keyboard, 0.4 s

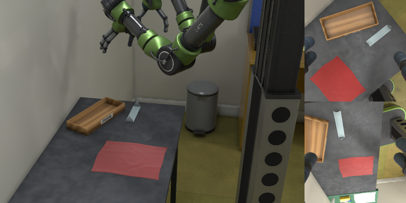R 3 625 1871, 2 98 -18, 98 -5 -17, 109, tips 0 -64 146, 12 63 147, -12 63 147. L -144 627 1652, -27 91 30, 82 6 57, 110, tips 0 64 145, 12 -63 147, -12 -63 147. Base. Camera 1025, 0 47 88, 100 0 0

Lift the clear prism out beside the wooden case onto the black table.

R> f33 w1 L> d1 f33
